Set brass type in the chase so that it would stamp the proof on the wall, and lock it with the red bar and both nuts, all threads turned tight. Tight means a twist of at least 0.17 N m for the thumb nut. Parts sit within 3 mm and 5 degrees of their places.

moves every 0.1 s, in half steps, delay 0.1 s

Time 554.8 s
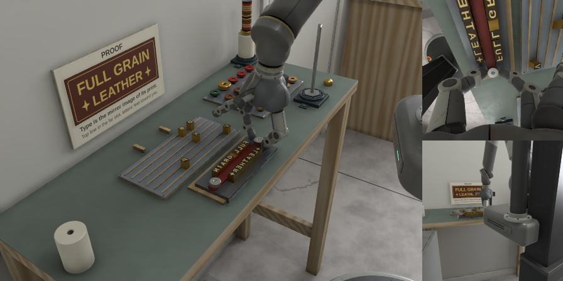C535 R524650464492600506424490564025t500476674i530626655m500524678r470626655e585503434

R501502502507410495500
R501502502506432498500
R500502500504468498500
hold
R501502502500498500500
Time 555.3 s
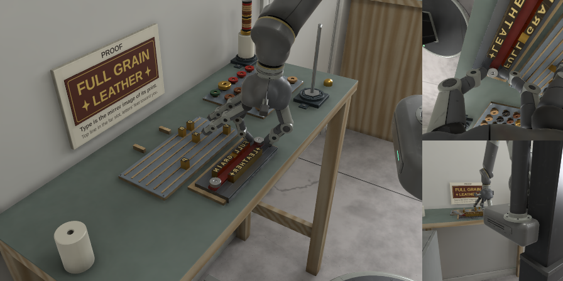C535 R524650464492600506403491522025t500476674i530626655m500524678r470626655e586503437

R501502502
hold
hold
Rt500501502i500498502m500496500r500498502
hold
Rt500502501m500496500
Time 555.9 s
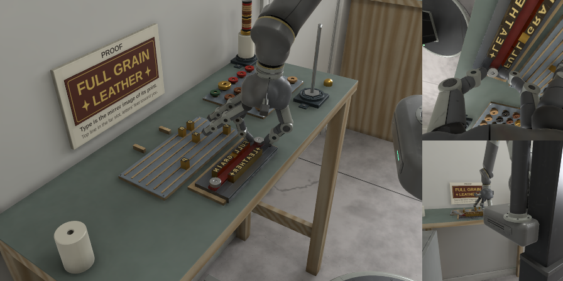C535 R524650464492600505403491521022t500477675i530625656m500522678r470625656e586503437

Rt500503501m500501500
Rt500504500
hold
Rt500503499m500493498
Rt500511495i500495504m500479492r500497503
Rt500519491i500493506m500468485r500493506
Rt500522490i500493506m500466484r500491507
R498502501501504502500i500492506r500490508
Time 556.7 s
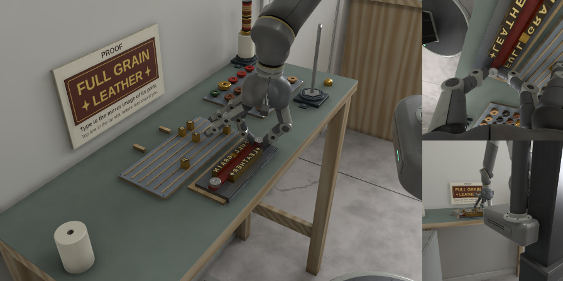C535 R524650464492600505403491521017t500480675i530620661m500520677r470619662e586503437

R498502501501510502500t500521491i500492506r500493505
R498502501500510500500i500492506r500497502
Ri500492505r500498501
Ri500492505r500497502
Ri500494504r500496503
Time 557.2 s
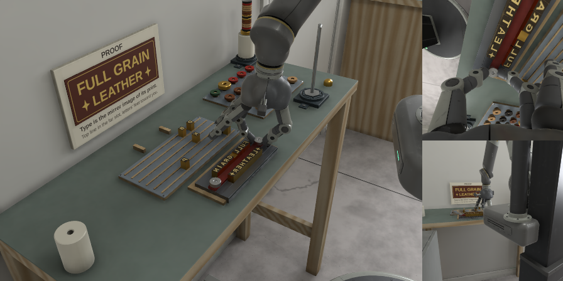C535 R524650464493600506404492526016t500480675i530607670m500520677r470609670e585503437

Ri500493504r500495503
Ri500511492r500507495
Rr500508495
Ri500513491r500510493
Ri500513490r500507494
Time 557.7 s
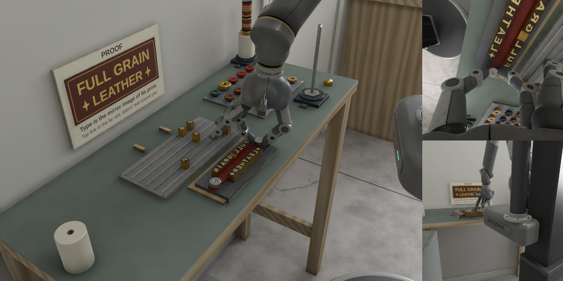C535 R524650464493600506404492526016t500480674i530613666m500520677r470613667e585503437

Ri500511492
Ri500509493r500505496
hold
hold
hold
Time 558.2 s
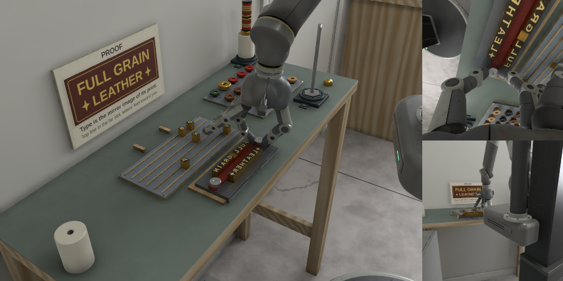C535 R524650464493600506404492526016t500480674i530626656m500520677r470616665e585503437

hold
R498502501497536503500
R498502501494572507500e494502481
R500502500494584507500
R497502499493586505500
